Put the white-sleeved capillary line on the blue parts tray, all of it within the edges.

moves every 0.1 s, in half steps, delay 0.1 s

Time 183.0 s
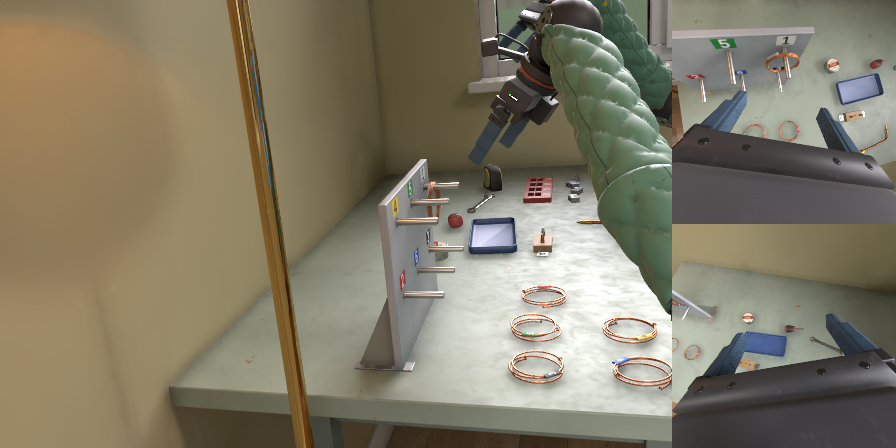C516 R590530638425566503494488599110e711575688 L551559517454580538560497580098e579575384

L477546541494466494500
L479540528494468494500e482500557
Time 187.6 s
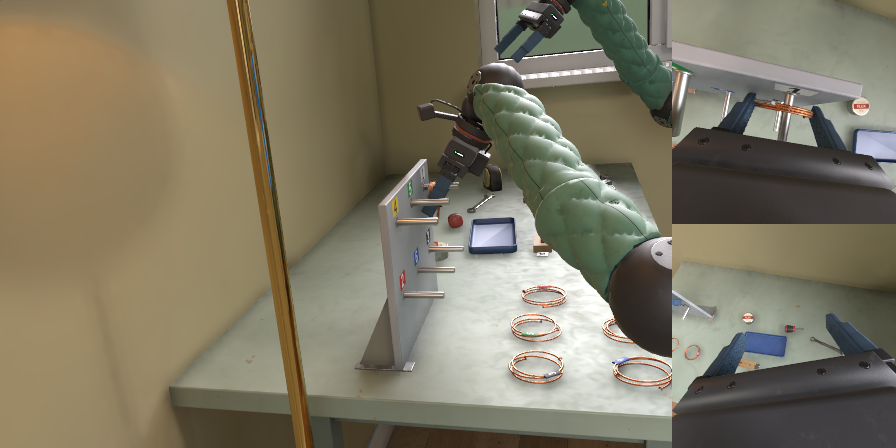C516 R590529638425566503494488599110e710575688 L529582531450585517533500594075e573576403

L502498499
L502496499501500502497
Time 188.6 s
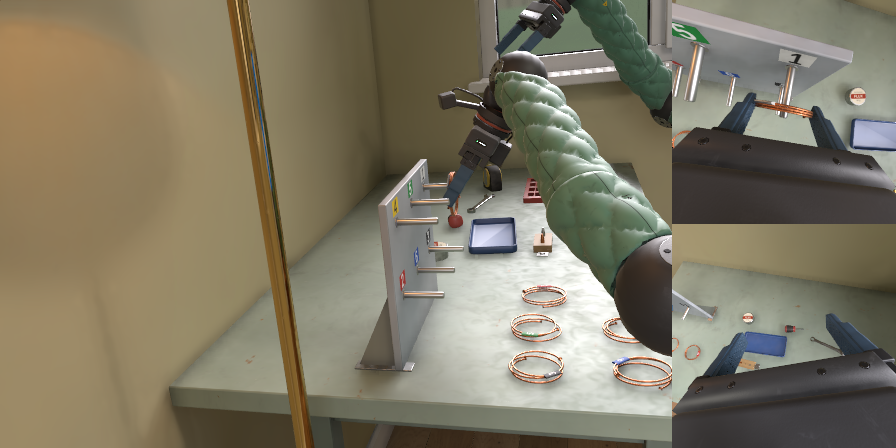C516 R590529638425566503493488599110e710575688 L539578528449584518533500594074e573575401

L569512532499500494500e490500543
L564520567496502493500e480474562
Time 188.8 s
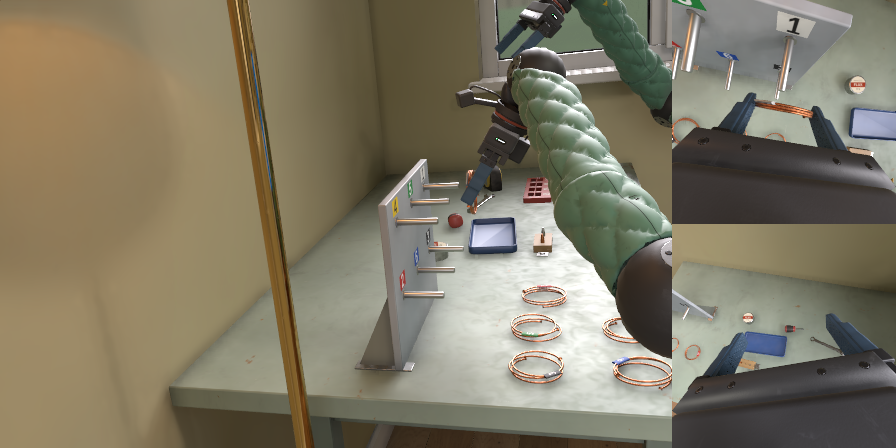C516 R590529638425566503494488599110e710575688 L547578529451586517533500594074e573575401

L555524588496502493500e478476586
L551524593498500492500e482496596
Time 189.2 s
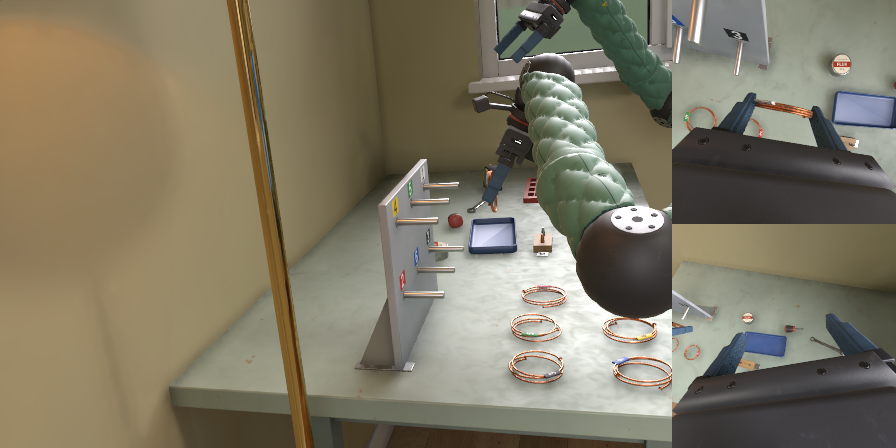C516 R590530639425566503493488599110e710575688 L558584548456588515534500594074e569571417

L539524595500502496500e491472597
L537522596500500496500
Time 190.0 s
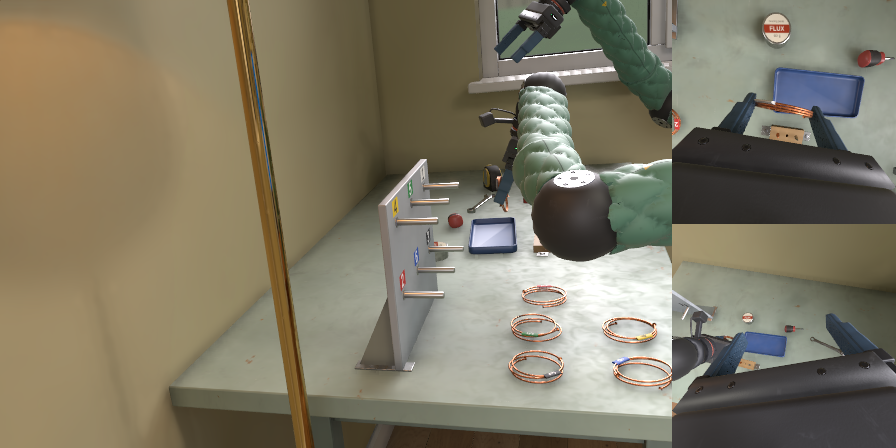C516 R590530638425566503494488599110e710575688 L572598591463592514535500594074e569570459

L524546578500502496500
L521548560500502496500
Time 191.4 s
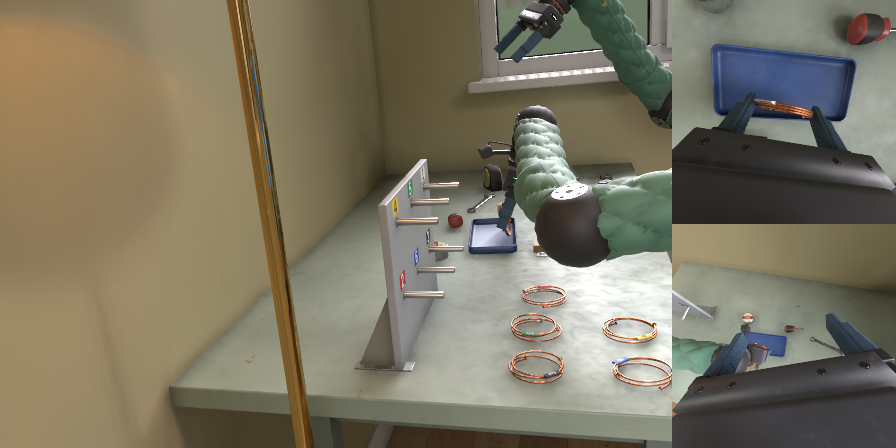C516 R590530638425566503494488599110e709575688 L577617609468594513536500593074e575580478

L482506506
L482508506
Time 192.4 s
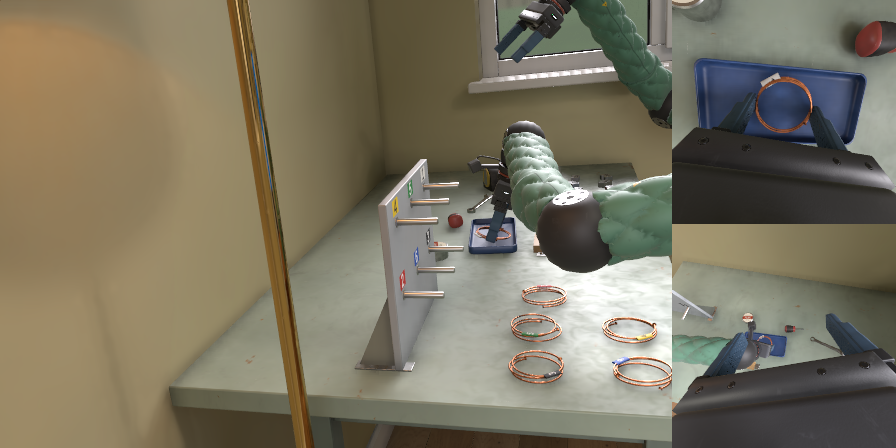C516 R590530638425566503494488599110e709575688 L571624612468594512536501593075e576582480

L502496496502500499519
hold
hold
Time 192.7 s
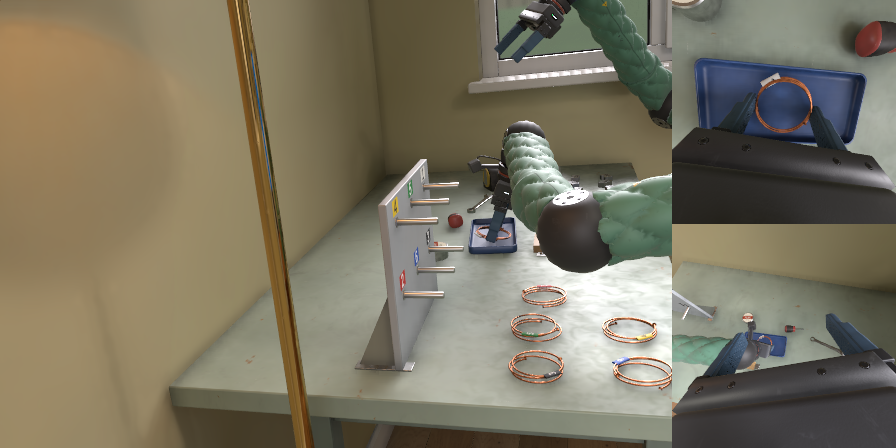C516 R590530638425566503494488599110e709575688 L571624612468594512536500593075e576582479

hold
hold
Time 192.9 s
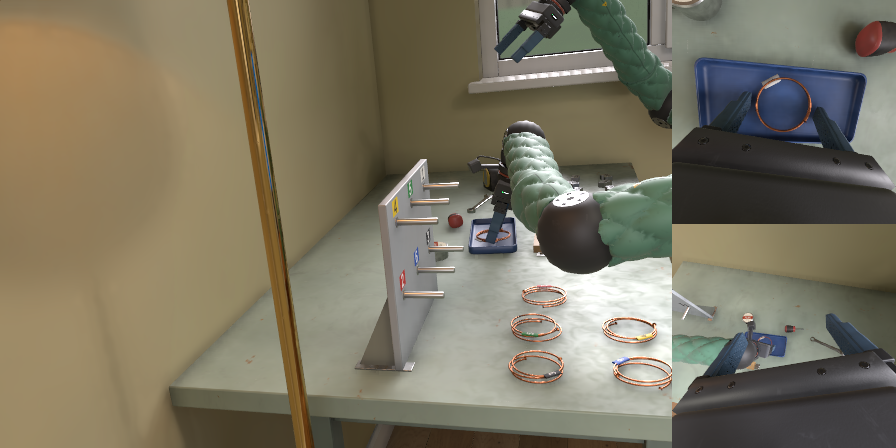C516 R590530638425566503494488599110e709575688 L571624611468594513536500593094e576582479

hold
L502492499
L502484499
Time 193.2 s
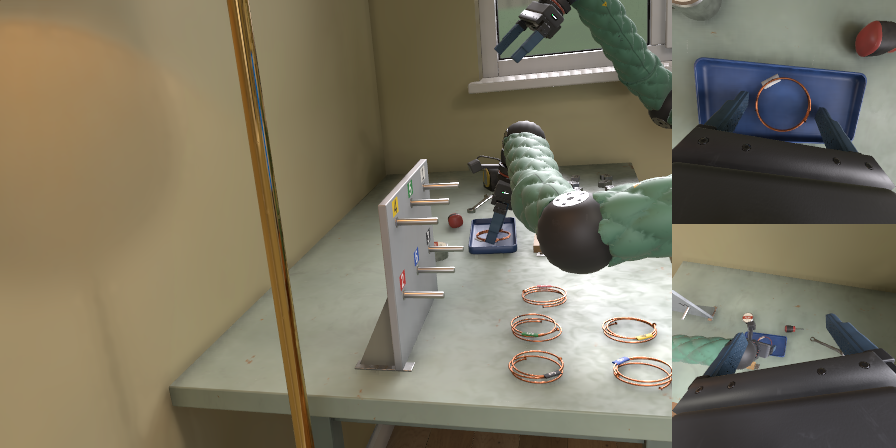C516 R590530638425566503494488599110e709575688 L571624612468594513536500593094e576582479

L502468496
L504450495
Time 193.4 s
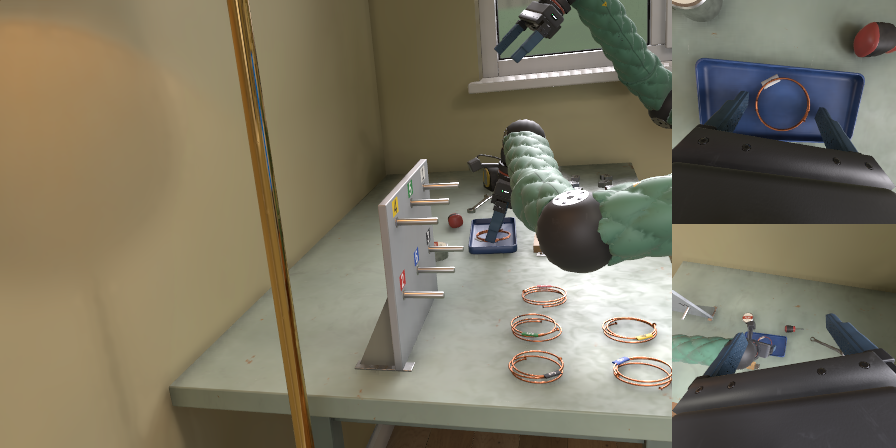C516 R590530638425566503494488599110e709575688 L571623612468594513536500593094e576582479

L509432495
L517420493
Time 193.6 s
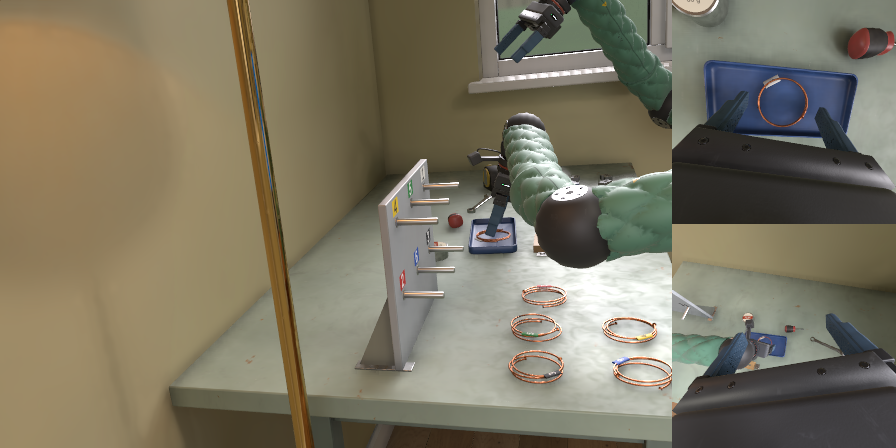C516 R590530638425566503494488599110e709575688 L572618611468594513536500593094e576579479

L520418491
L518428492
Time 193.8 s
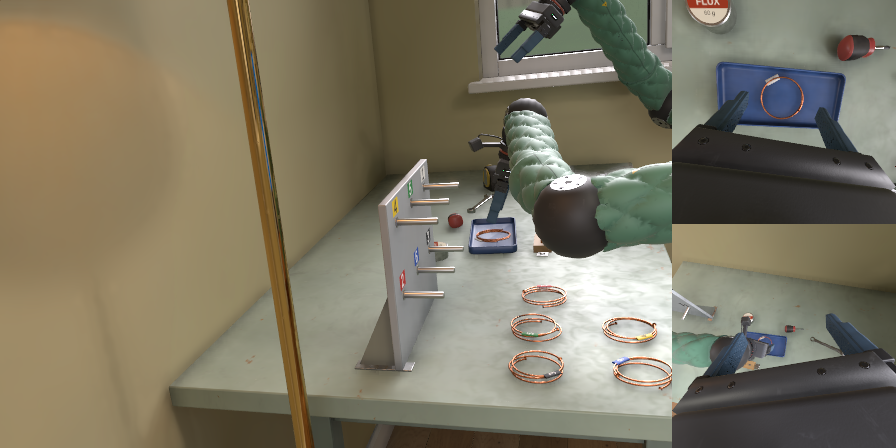C516 R590530638425566503494488599110e709575688 L573610611468594513536500593094e575575479

L517444493
L512464493
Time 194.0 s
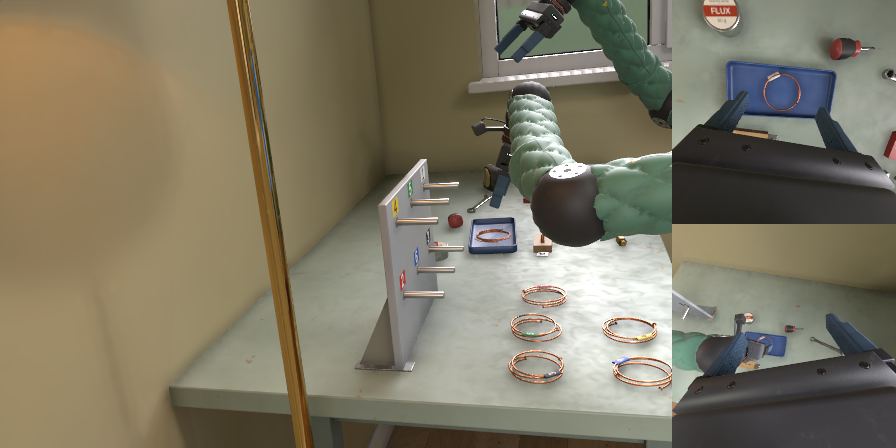C516 R590529638425566503494488599110e709575688 L575602610468594513536500593094e575571480

L507480496
L502490496
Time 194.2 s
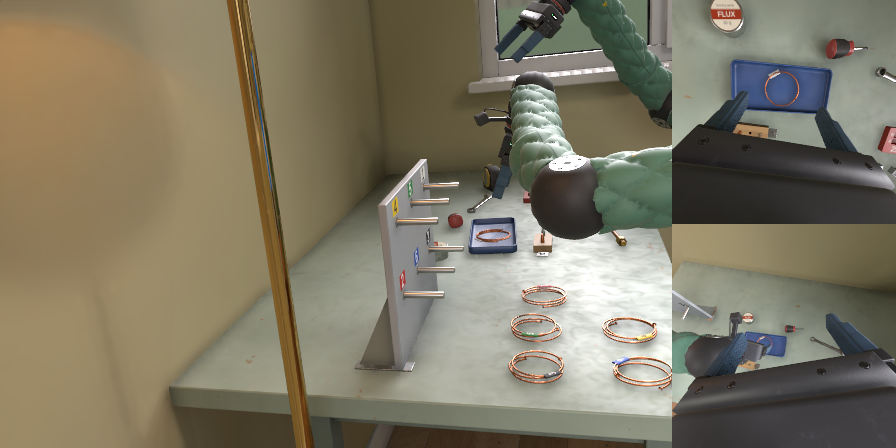C516 R590530638425566503494488599110e709575688 L576598610468594513536500593094e575569480

hold
hold
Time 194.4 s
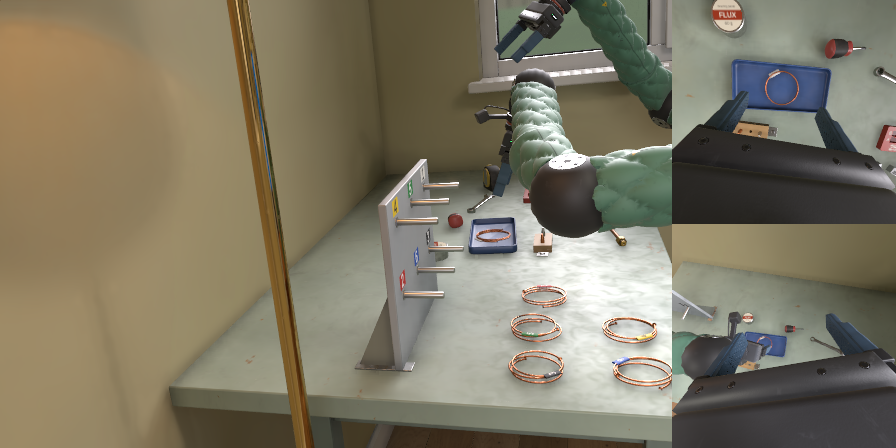C516 R590530638425566503494488599110e709575688 L577598610468594513536500593094e574569480

hold
hold
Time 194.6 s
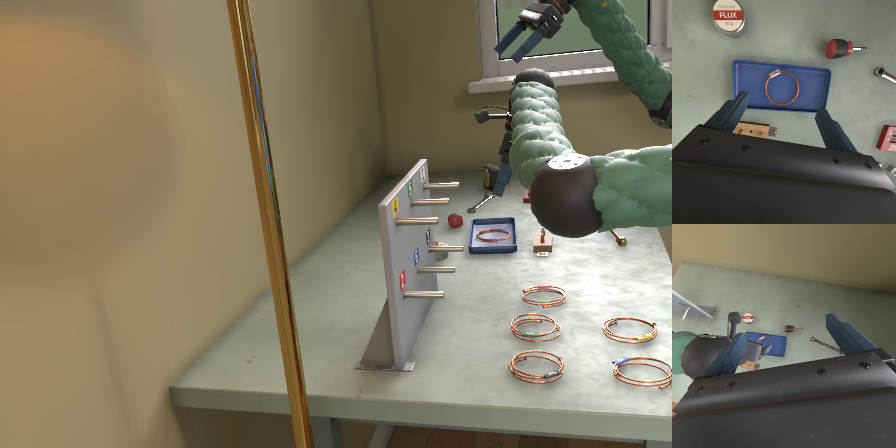C516 R590530638425566503494488599110e709575688 L576598609468594513536500593094e574569480

hold
hold
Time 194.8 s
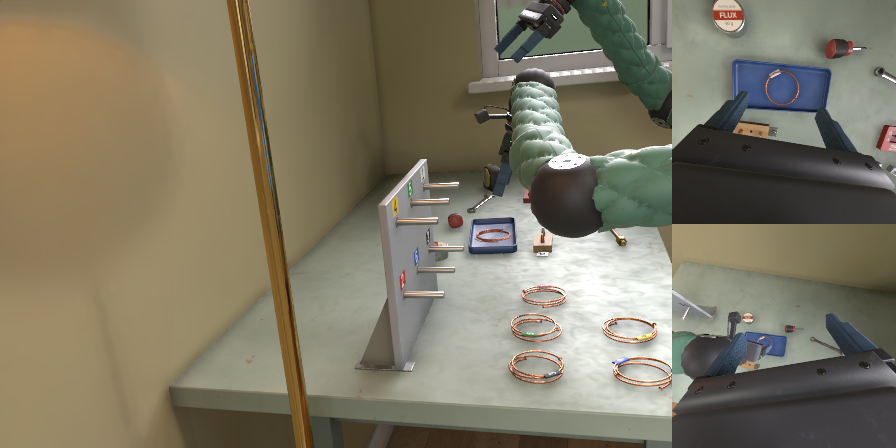C516 R590529638425566503494488599110e709575688 L576598609468594513536500593094e574569480

hold
hold
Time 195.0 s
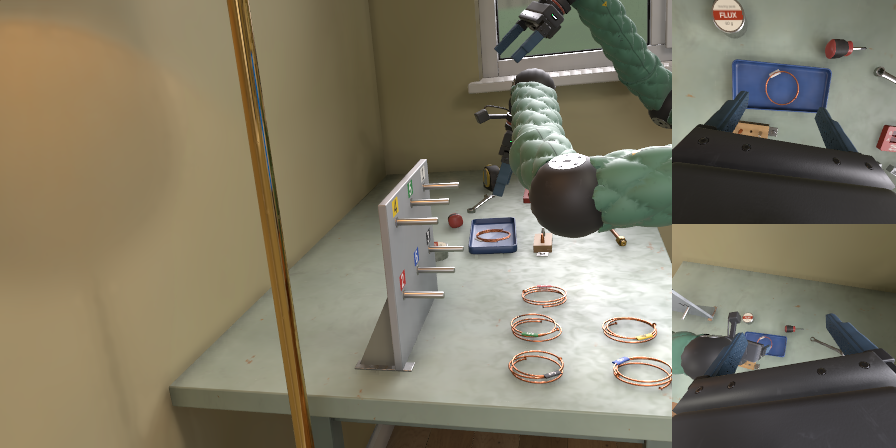C516 R590530638425566503494488599110e709575688 L576598609468594513536500593094e574569480

hold
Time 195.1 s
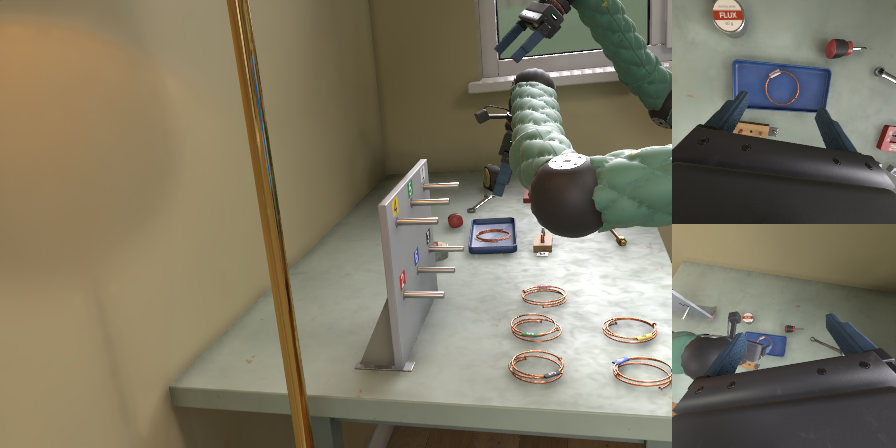C516 R590530638425566503494488599110e709575688 L576598609468594513536500593094e574569480

hold
hold
hold
hold
hold
hold
hold
hold
hold
hold
L502496499
done
